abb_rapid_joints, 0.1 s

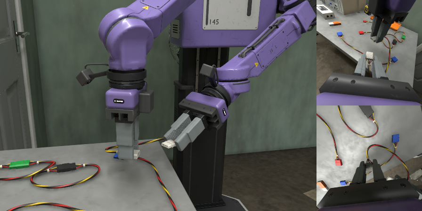R joints 102 -15 -54 71 -135 76 45, 583 -401 869, 0 0 -100, -92 40 0, 23. L joints 85 -21 52 53 11 8 99, 548 -298 864, 42 -76 -50, -87 -49 1, 22. Torso joints 757. Camera 1122 -460 1115, -94 20 -28, 21 98 1
T_ROB_R: MoveAbsJ [101.8,-14.6,-54.0,70.5,-135.2,75.6,45.4], vmax, fine, tool0;
T_ROB_R: g_MoveTo 23.0;
T_ROB_L: MoveAbsJ [85.3,-20.6,52.1,52.7,11.3,8.1,99.3], vmax, fine, tool0;
T_ROB_L: g_MoveTo 21.7;
Set_torso [756.7];

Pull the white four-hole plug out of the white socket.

T_ROB_R: MoveAbsJ [97.2,-13.1,-58.5,67.8,-131.2,77.9,67.2], vmax, fine, tool0;
T_ROB_R: g_MoveTo 0.0;
T_ROB_L: MoveAbsJ [81.9,-21.8,52.1,48.6,10.5,6.8,98.6], vmax, fine, tool0;
T_ROB_L: g_MoveTo 0.0;
